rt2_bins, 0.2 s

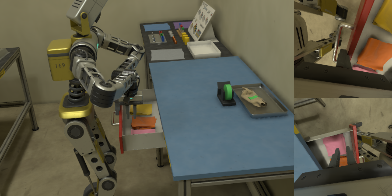R 247 -229 930, -4 4 -100, -100 2 4, 20. L 174 -14 840, -12 -5 -99, 99 -2 -11, 0. Base. Camera 239 -1640 1713, 6 90 -44, 99 -9 -6

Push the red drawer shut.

0 128 128 128 128 128 128 209 139 128 128 128 123 128 255 128 128 128
